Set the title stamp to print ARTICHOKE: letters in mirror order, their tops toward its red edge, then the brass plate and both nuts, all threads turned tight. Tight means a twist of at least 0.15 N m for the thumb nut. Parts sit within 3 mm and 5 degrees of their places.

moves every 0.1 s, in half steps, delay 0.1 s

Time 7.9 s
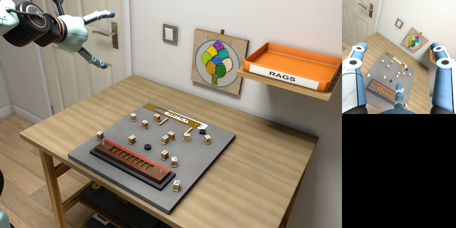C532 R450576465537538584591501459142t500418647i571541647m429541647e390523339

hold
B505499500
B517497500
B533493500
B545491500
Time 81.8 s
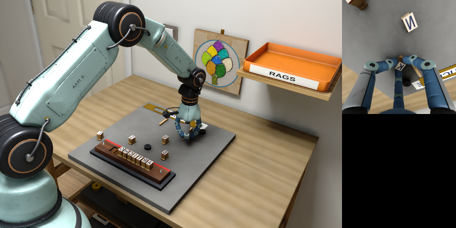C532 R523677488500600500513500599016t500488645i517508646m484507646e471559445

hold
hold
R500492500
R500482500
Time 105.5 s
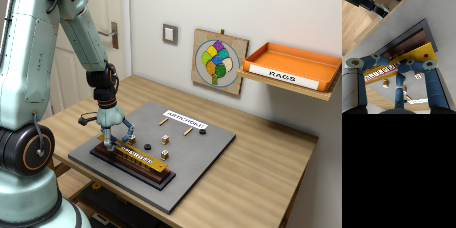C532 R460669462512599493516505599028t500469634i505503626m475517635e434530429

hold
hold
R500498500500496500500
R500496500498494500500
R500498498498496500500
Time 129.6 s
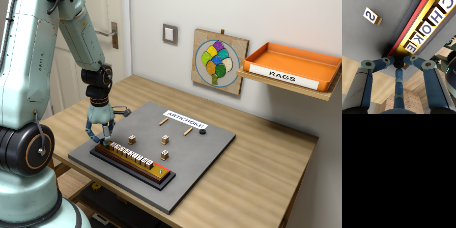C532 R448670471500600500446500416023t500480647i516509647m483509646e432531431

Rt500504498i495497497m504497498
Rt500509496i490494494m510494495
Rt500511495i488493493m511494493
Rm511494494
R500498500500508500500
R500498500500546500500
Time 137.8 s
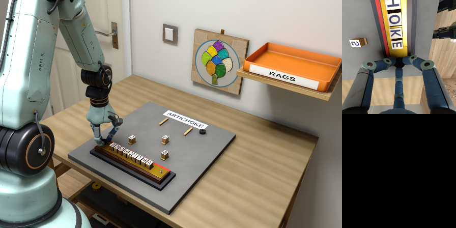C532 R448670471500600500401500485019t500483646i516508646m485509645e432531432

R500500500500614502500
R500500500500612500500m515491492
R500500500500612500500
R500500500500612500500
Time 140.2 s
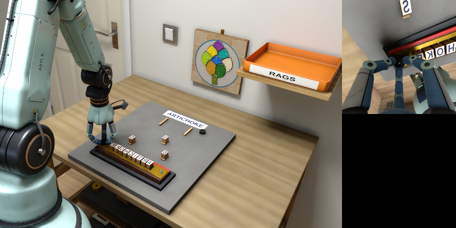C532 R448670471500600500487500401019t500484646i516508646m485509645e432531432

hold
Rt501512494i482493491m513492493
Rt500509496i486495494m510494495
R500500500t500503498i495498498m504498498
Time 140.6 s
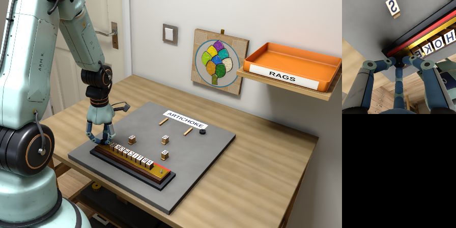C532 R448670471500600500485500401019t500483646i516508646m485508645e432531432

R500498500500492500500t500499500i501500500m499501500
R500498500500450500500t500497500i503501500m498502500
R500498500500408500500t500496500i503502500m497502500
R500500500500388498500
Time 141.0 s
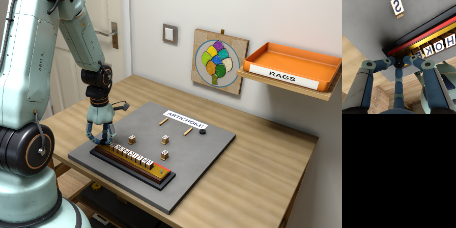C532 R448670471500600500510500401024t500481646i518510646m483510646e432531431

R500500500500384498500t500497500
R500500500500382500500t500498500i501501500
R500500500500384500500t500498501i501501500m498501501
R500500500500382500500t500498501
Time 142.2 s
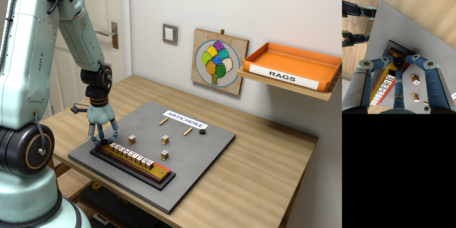C532 R448670471500600500531500595032t500476647i521512646m479512647e432531431

R500500500500384500500
R500500500500382498500
R500500500500384498500
R500502500500382500500
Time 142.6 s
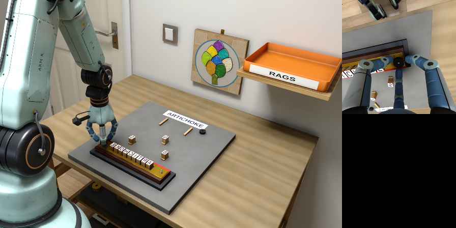C532 R448670471500600500456500590032t500476647i521512646m479512647e432531431

R500502500500390500500t500505500i496498500m505497500
R500502500500430500500
Rt500505500i496498500
Rt500501500i496498500m503498500
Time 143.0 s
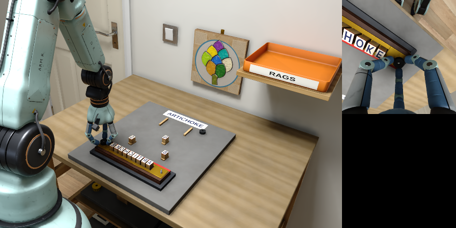C532 R448670471499600500411499546025t500480647i518511647m483510647e432531432

Rt500505498i495497498m506497497
Rt500510495i489494494m512493493
Rt500513493i486492491m516491490
Rt500512494i487492492m514492492
R500500502500508500500t500513494i486492492m515491491
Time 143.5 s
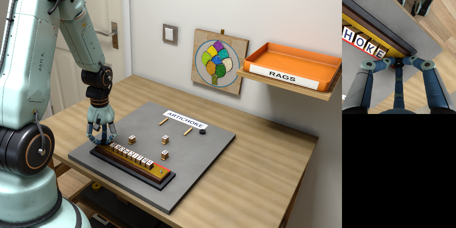C532 R448671471499600500412499547020t500482646i516508645m485509646e433531432

R500500502500546500500t500515493i483491490m518489489
R500498500500586500500t500516492i482491489m519488488
R500498500500604500500i481491489
R500500500500608500500
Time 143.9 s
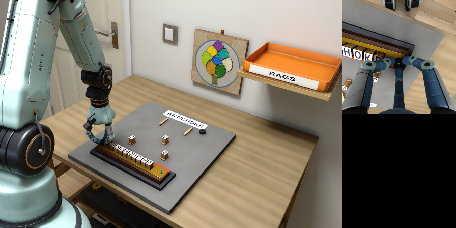C532 R448671471500600500448500585019t500482646i516508645m486509646e432531432

R500500500500610500500
R500498500500612500500i481492489
R500498500500610502500m519487488
R500500500500610502500
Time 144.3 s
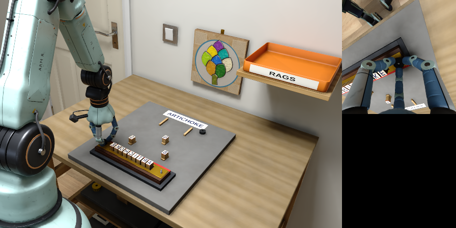C532 R448671471500600500537500593019t500482646i515508645m485509646e432531432

R500500500500610500500
R500498500500608500500
R500498500502610500500
R500500500502610500500
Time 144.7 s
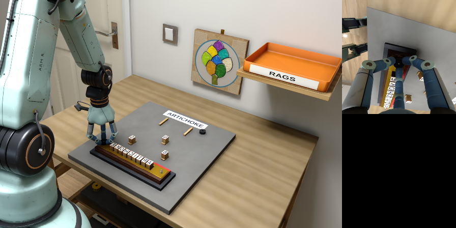C532 R448671471500600500589500546019t500482646i516508645m486509646e432531432

R498500500500610500500
R498500500500604502500t500512495i485495493m514489492
R500500500500564500500t500504499i494499498m504495498
R500500500500524500500t500499500i500502500m497498500
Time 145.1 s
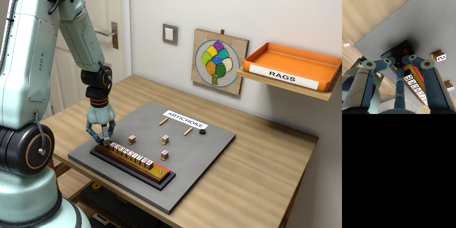C532 R448671471500600500598500478020t500481646i517506645m488512646e432531432

Rt500497500i502503500m495499500
R500500500t500496500i502503500m495499500
hold
Rt500499500i500501500m498500500
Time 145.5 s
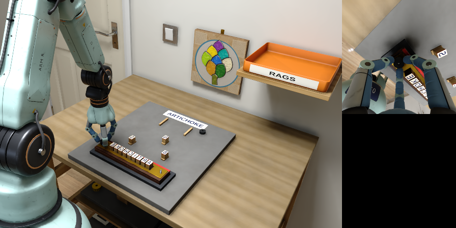C532 R448671471500600500598500478027t500478646i519510645m482511646e432531432

Rt500499500i500501500m497501500
Rt500499500i501502500
R500504500i502502501m497501501
R500508500t500504500i498499501m502498501
Ri498499501
Ri496498500m504497500
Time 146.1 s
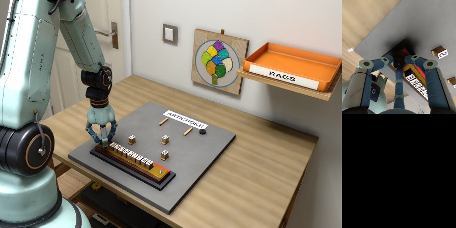C532 R448672471500600500598500478028t500479646i519511646m481512646e433531433

Ri498499500m502499500
Rt500504498i494497497m506497497
R500502500t500511495i486492492m514492492
Rt500517491i479488486m521487486
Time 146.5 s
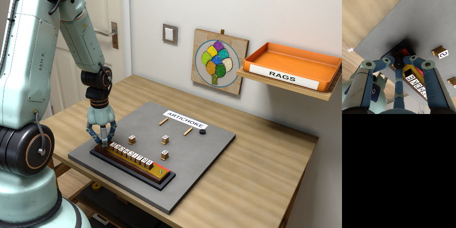C532 R448672471500600500598500478022t500481646i516509646m484510646e433532433

Rt500517491i479488487m521487487
R500500500500504500500
R500500500500522500500i480488488
R500500500500540500500
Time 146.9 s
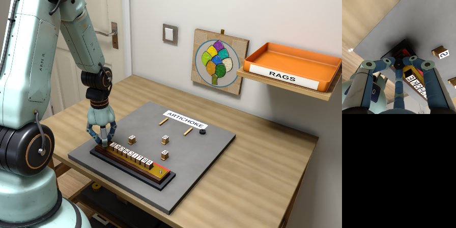C532 R448672471500600500596500472019t500482645i516508645m486509645e433532433

R500500502500550500500m519488488
R500498502500552500500
R502500502500552500500i477492487m516486489
R502500502500550500500
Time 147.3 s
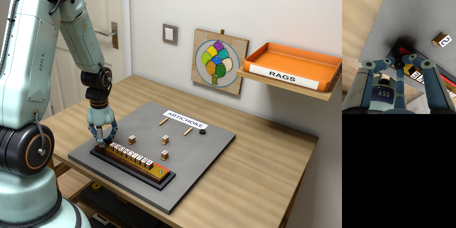C532 R447672470500600500582500442019t500482645i518505645m489511644e433532433

R502500502500550500500i475495487m513483489
R500500500500548500500t500514493i478499490m511482490
R500498500500542500500t500516492i476500489m513479488
R500498500500534500500i476502489m512477488
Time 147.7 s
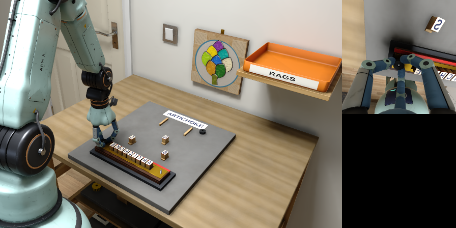C532 R448672471500600499556500417018t500483645i517501644m490514645e433532433

R500500500500520500500m511476488
Ri475504489m510474487
hold
Rt501516492i475506489m509472487
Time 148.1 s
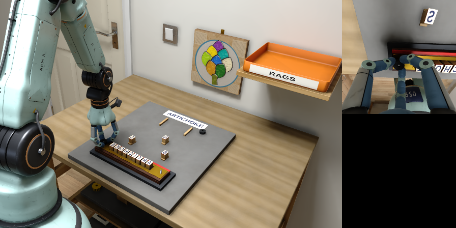C532 R448672471500600499547500412019t500483645i517501644m490515645e433532433

Rt501512494i481502492m509479490
Rt500504498i494500498m504494498
Rt500499500i501501500m499501500
Rt500497500i503502500m497501500
Rt500497500i502503500m496501500
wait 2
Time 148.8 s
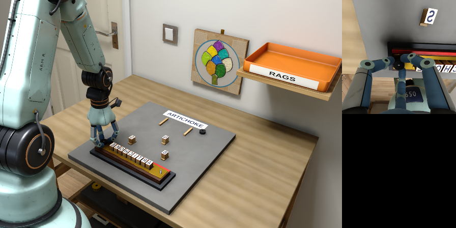C532 R448672471500600499546500411025t500480645i519502644m487516645e433532433

hold
R500498500t500497500i503503500m496501500
R500496500t500496501i503506501m493499501
R500494500t500495501i503508502m492498502
R500494500i502507502
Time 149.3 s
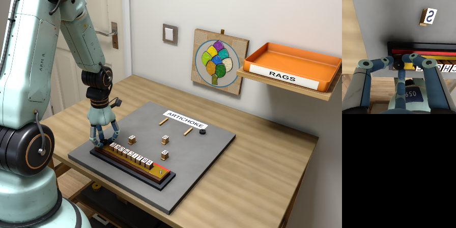C532 R448671471500600499546500411032t500475646i522508645m481516646e433531433

Rm496498501
Ri501503501
hold
hold
R500492500
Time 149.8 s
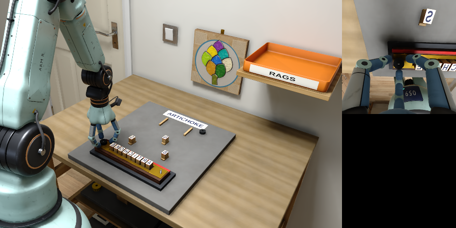C532 R448671471500600499546500411037t500474646i523513647m477514647e433531432

R502484500
R508474503500494500500
R521472506500486500500
R539480512500474500500
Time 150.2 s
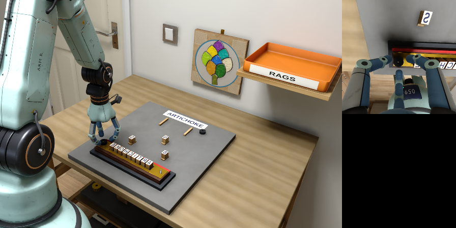C532 R450666471500600500550500414037t500474646i523513647m477514647e432529429

R558492521500460498500
R581498529500446498500
R593500531500438500500
R600500535500434500500
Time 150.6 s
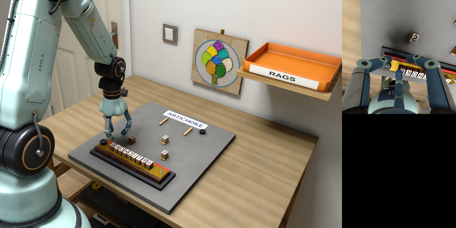C532 R463665476500600500574500433037t500474646i523513647m477514647e438532432

R600500535500430498500
R600500535500430498500
R600498535500432498500
R600500535500432498500
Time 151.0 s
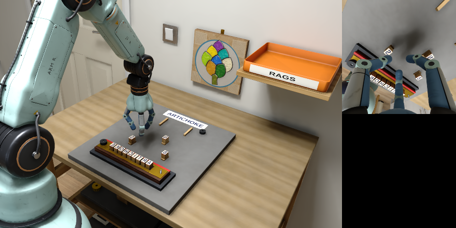C532 R485665483500600500598500478037t500474646i523513647m477514647e449539438

R602500535500430500500
R600500535500430500500
R600500535502430498500
R600500535502432498500
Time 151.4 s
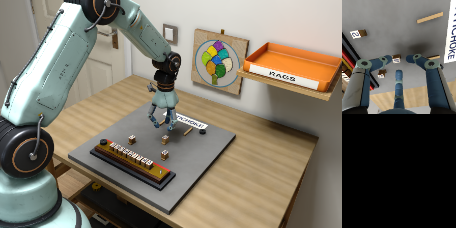C532 R510665492500600500593500536037t500474646i523513647m477514647e461549443

R598500533500434498500
R596500533500434498500
R591500532500438498500
R575508525500448498500
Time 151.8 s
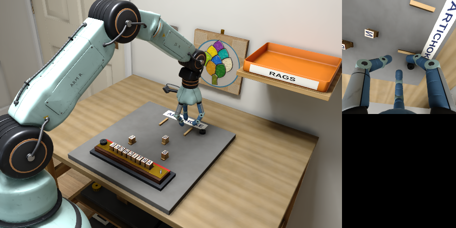C532 R528665498500600500569500572037t500474646i523513647m477514647e472563447

R556518519502460500500
R535528513502476500500
R519536508500488498500
R506530503500494498500
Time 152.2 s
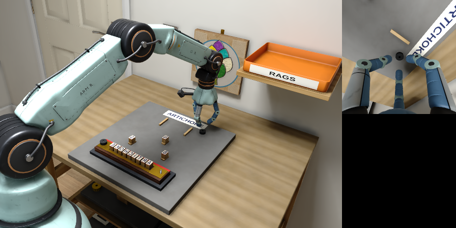C532 R539670502499600500549500587037t500474646i523513647m477514647e479574450

R502520502
R500510500
hold
hold
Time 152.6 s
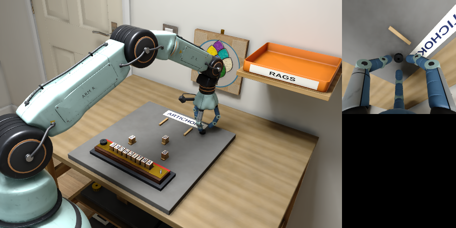C532 R540673502500600500547500588037t500474646i523513647m477514647e479575450

hold
R500508500
R502518498
R502522498
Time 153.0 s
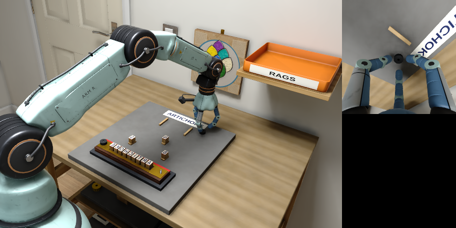C532 R540676502500600500547500588037t500474646i523513647m477514647e479576450

R500520500500502500500
R500516500
R500512500
hold
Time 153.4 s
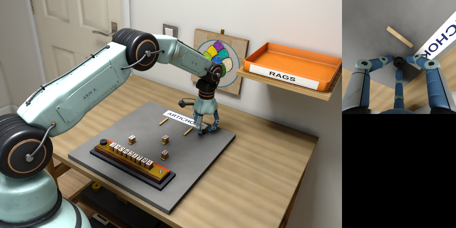C532 R540679502500600500548500588037t500474646i523513647m477514647e480578451

R500502500
Rt500505501i495497500m504497500
Rt500509501
Rt500504500m504497500
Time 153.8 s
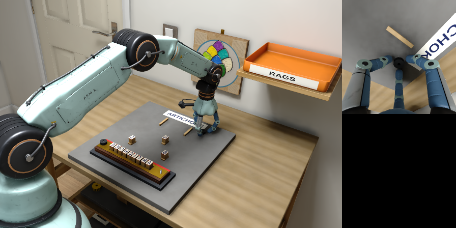C532 R540679502500600500548500588028t500479647i520511647m480511647e480578451

Rt500505500i495497500m504498500
Ri496498500m504498500
Rt500502499i498499499m502499499
Rt500507497i492495496m508495496
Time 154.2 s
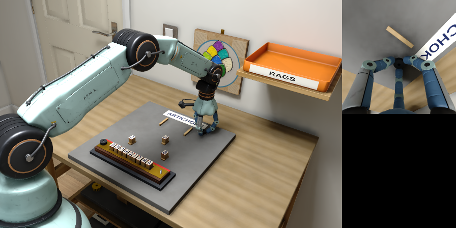C532 R540679502500600500548500588023t500481647i517510647m482510647e480578451

R500502500t500511495i487492492m513493493
Rt500511495i486492492m514492493
R500500500t500512495i486492492m514492493
Rm513492493
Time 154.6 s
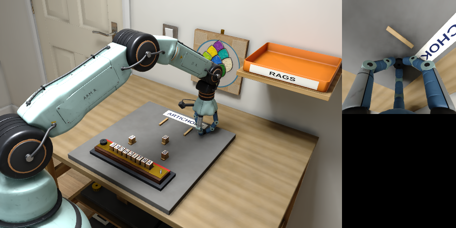C532 R540679502500600500548500588020t500483646i515509646m484509646e480578451

hold
Ri487491493
R500498500
R500492500t500511495i488492494m512492494
R500482500
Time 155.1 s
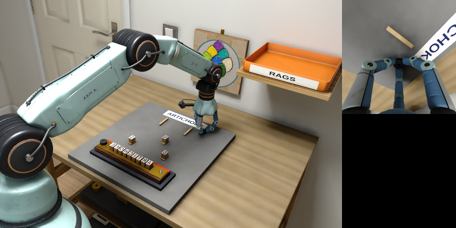C532 R540678502500600500548500588020t500483646i515509646m484509646e480578451

R500468500
R500456498500498500500
R495450492500494500500t500508496i492494496m508494496
R490450483500486500500
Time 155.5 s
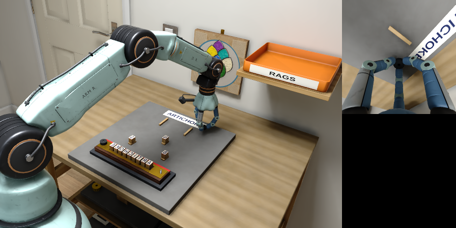C532 R540671502500600500547500588020t500483646i515509646m484509646e478572449

R481456468500468500500
R469464449500450500500
R457478430498432500500t500509496i490493495m509493495
R450490416498418500500t500511495i488492494m511492494
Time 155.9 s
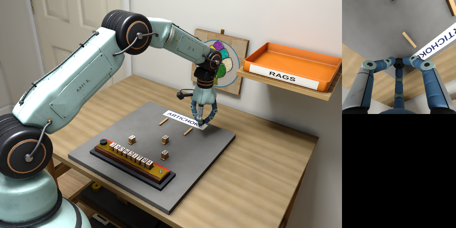C532 R534663493501600501520499598020t500482646i516509646m484509646e472558443

R445498409498412502500t500512494i487491492m513491493
R445500407498410502500t500513494i486490492m514491492
R445502407498410500500
R445502409498410500500
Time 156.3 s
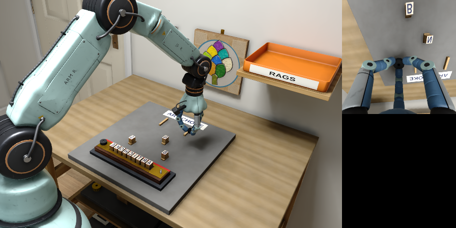C532 R523662473500600501456499590019t500483646i515509646m484509646e464544433

R445500407498408500500
R445500407498408500500
R445500407498408500500
R448500413498412502500
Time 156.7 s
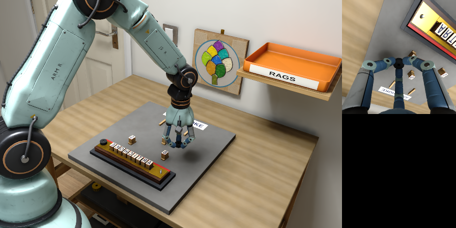C532 R509662450501600501406500533019t500483646i515509646m484509645e456534423

R452500422498422502500
R462500433498434500500
R474500454498454500500
R484500475496472500500
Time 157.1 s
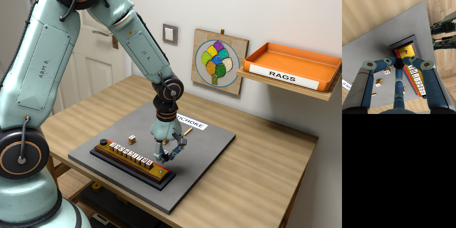C532 R500662436500600501401500486019t500483646i515509646m484509645e451530417

R493502491
hold
R500500500500500500500
hold
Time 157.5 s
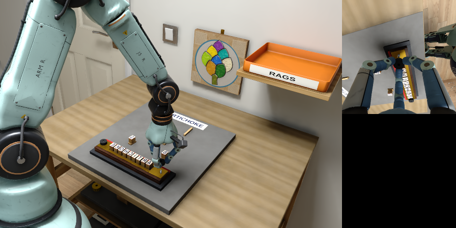C532 R499662435500600500402500480019t500483646i515509646m484509645e450529417

hold
R500508500
R500518502
R500522502
R500520502
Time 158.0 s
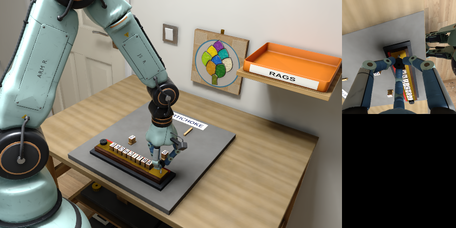C532 R499666435500600499402500481019t500483646i515509646m484509645e452531418

R500516500
R498512500i487490493m513490493
R500510500
R500508500
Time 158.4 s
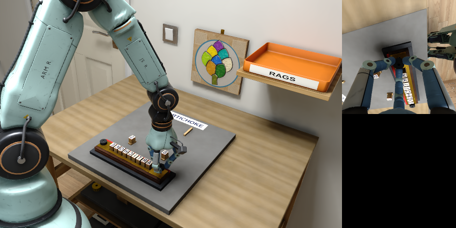C532 R499668435500600499402500480019t500482646i515508646m484509646e454532419

R500508500
R500508500
Rt500509496i493493496m507494496
hold
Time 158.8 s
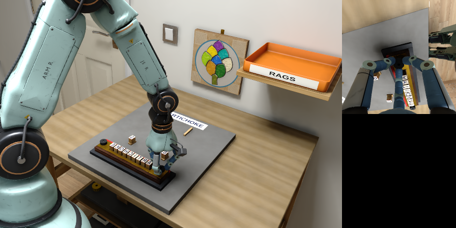C532 R499669435500600499402500481020t500482646i516508646m484509646e455533420

hold
hold
R500504500
R500506500498500498500
hold
